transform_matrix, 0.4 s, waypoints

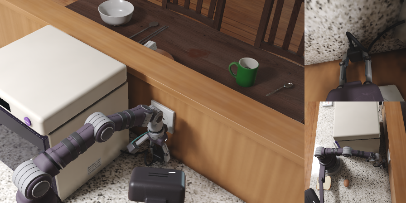R 405 -40 40, 22 1 -97, -7 100 0, 35. Camera -343 -602 1036, 59 48 -65, 64 -77 3
matrix: -0.973 -0.069 0.222 0.405 -0.068 0.998 0.013 -0.040 -0.223 -0.002 -0.975 0.040; gripper: 0.035

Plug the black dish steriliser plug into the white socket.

matrix: -0.967 -0.074 0.244 0.405 -0.067 0.997 0.035 -0.041 -0.246 0.017 -0.969 0.044; gripper: 0.001
